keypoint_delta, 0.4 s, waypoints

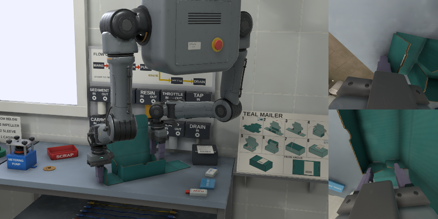R -26 650 1876, 0 100 1, -55 -1 83, 61. L -273 715 1713, 0 100 0, 86 0 51, 0. Base. Camera 731, 0 23 97, 100 -1 0

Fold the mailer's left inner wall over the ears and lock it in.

R504509496501500495497501503 L508501503500501500500501500 B500500500
